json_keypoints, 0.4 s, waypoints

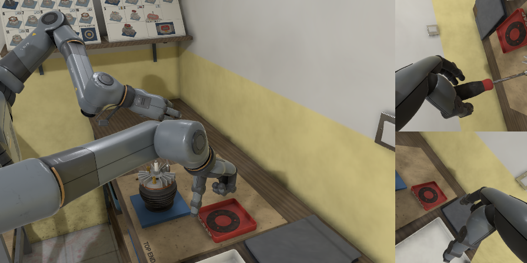R 517 -339 284, 0 1 -100, 94 35 0, 71, tips 17 -13 122, 29 105 124, 6 43 74, -13 40 66. L 545 14 346, 64 51 -57, -62 78 1, 52, tips 17 -13 123, 27 -81 125, 6 -81 124, -13 -40 67. Base. Camera 223 -862 738, 40 81 -43, 89 -45 -2
{"right": {"points": [517.2, -340.0, 403.7, 474.5, -354.9, 283.6, 559.5, -323.5, 283.7], "thumb": [16.5, -13.0, 121.8], "index": [28.9, 104.6, 124.0], "middle": [5.6, 43.4, 74.4], "ring": [-13.1, 40.1, 66.3]}, "left": {"points": [468.4, -48.0, 414.6, 522.8, 41.9, 346.3, 567.4, -14.6, 345.5], "thumb": [16.8, -12.6, 123.2], "index": [26.6, -80.8, 124.8], "middle": [5.6, -81.2, 124.0], "ring": [-13.1, -40.3, 66.7]}, "base": [0.0, 0.0, 0.000]}

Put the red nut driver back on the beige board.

{"right": {"points": [517.1, -340.3, 403.6, 474.4, -355.2, 283.5, 559.4, -323.8, 283.6], "thumb": [16.6, -13.0, 121.8], "index": [28.8, 105.0, 124.2], "middle": [5.6, 43.5, 74.5], "ring": [-13.3, 40.1, 66.0]}, "left": {"points": [471.5, -48.9, 414.5, 529.7, 35.9, 346.1, 565.9, -9.3, 345.5], "thumb": [16.8, -19.7, 123.9], "index": [25.8, -72.5, 124.8], "middle": [5.6, -73.6, 124.8], "ring": [-13.3, -40.3, 65.9]}}
